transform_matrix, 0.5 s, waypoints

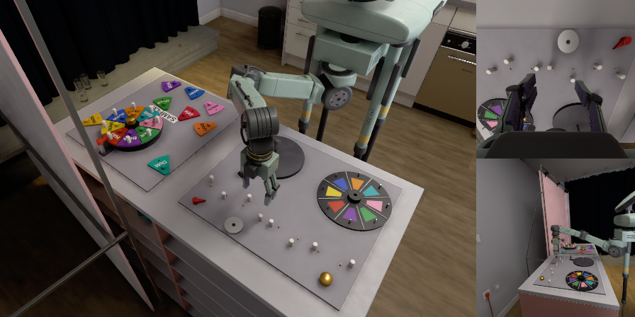R 757 40 138, -1 0 -100, 0 -100 0, 70. Base. Camera 1235 345 855, -54 -43 -72, -61 79 -1
matrix: 1.000 0.001 -0.012 0.757 0.001 -1.000 0.002 0.040 -0.012 -0.002 -1.000 0.138; gripper: 0.070
base: 0.000 0.000 0.000

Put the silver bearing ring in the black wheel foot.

matrix: 1.000 0.000 0.000 0.824 0.000 -1.000 0.000 0.005 0.000 0.000 -1.000 0.078
